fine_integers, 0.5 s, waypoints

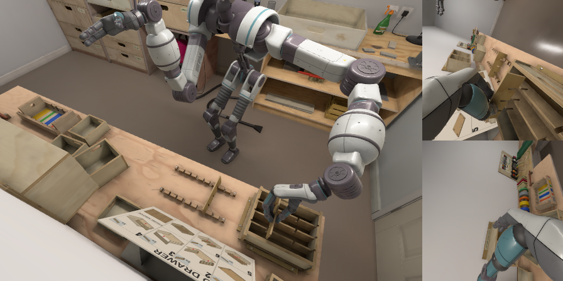R 731 -37 538, 72 69 8, 67 -67 -32, 119, tips 21 -14 152, 30 130 154, 6 130 155. L 640 757 139, 54 16 -83, -29 96 -1, 0, tips 22 -48 153, 30 -69 155, 6 -68 154. Base. Camera 982 757 849, -46 -44 -77, -71 70 3
73124,-3696,53824,-16950,-3796,-16039,11900,2132,-1358,15191,2994,12959,15360,575,13026,15451,64024,75742,13878,-3812,25170,1106,36,2160,-4779,15305,2996,-6865,15472,642,-6845,15431,0,0,0

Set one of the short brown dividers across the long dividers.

73143,-3620,53877,-16943,-3741,-16051,11900,2125,-1353,15192,2996,12955,15362,572,13023,15453,64167,75602,12878,-3921,25156,1140,0,2335,-6466,14687,2918,-5770,14982,667,-6177,15136,-9,37,2
